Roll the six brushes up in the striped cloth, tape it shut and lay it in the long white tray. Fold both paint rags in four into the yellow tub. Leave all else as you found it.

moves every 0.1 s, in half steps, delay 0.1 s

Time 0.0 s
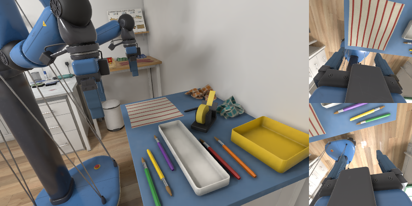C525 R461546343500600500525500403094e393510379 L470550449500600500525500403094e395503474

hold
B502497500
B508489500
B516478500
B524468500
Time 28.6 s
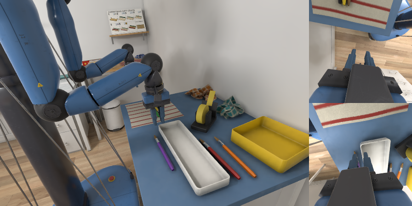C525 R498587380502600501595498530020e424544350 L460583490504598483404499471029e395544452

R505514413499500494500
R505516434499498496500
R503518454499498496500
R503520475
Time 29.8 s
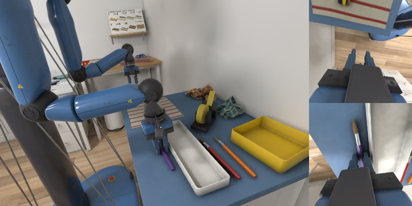C525 R499601358507600502595493531020e416543350 L460583490504599483404499471029e395544452

R500500500500500500487
hold
hold
hold
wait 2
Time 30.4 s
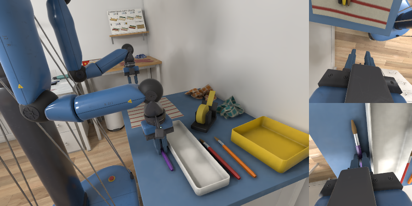C525 R499601358507600502595493531012e416543350 L460583490504599483404499471029e395544452

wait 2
R500472500
R500446500
R500446500
R498458502
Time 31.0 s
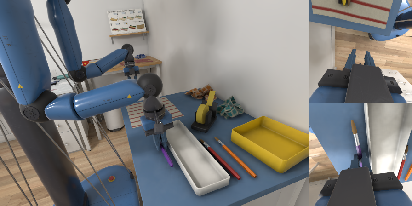C525 R499595358507600502595493531012e416543350 L460583490504599483404499471029e395544452

R499470516498500502500
R499480537499502504500
R498484560
R498486580501500504500
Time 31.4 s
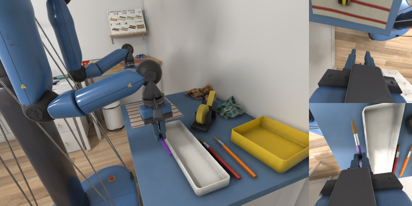C525 R499588362505600501595495530012e418543350 L460583490504599483404499471029e395544452

R497488596501500506500
R495490605499502506500
R495492607
R497496607501502504500
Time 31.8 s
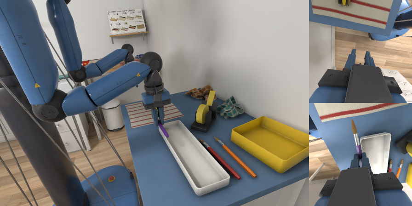C525 R498585382502600500595498530012e426544351 L460583490504599483404499471029e395544452

R496498601
R497502596
R498506600
R497510605
